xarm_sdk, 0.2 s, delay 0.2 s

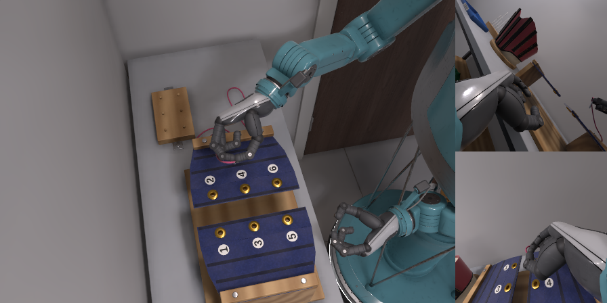R 541 -70 961, 30 85 -44, 94 -33 -1, 0, tips 18 41 108, 19 51 108, 6 45 63. L 373 37 822, 83 -54 10, -54 -84 0, 15, tips 18 -26 107, 17 -68 107, 6 -43 75. Base. Camera 636 326 1674, -11 -51 -85, -97 25 -3
right.set_servo_cartesian([541.0, -70.3, 960.6, -178.8, -64.0, 69.4])
right.set_gripper_position(0)
right.move_thumb(17.9, 40.5, 107.6)
right.move_index(19.4, 51.0, 107.8)
right.move_middle(6.4, 44.8, 62.7)
left.set_servo_cartesian([372.6, 36.7, 822.1, -0.6, -84.0, 147.6])
left.set_gripper_position(130)
left.move_thumb(17.5, -25.9, 106.5)
left.move_index(17.3, -67.8, 107.4)
left.move_middle(6.2, -43.5, 74.6)
base.move(0.0, 0.0, 0.0)

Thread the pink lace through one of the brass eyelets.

right.set_servo_cartesian([583.7, 7.9, 936.4, -179.7, -69.3, 71.0])
right.set_gripper_position(1)
right.move_thumb(19.9, 58.3, 95.3)
right.move_index(22.4, 36.3, 96.9)
right.move_middle(6.4, 44.8, 62.6)
left.set_servo_cartesian([372.7, 36.8, 822.0, -0.6, -84.0, 147.6])
left.move_thumb(17.6, -26.0, 106.5)
left.move_index(17.1, -67.5, 107.0)
left.move_middle(6.2, -43.5, 74.7)
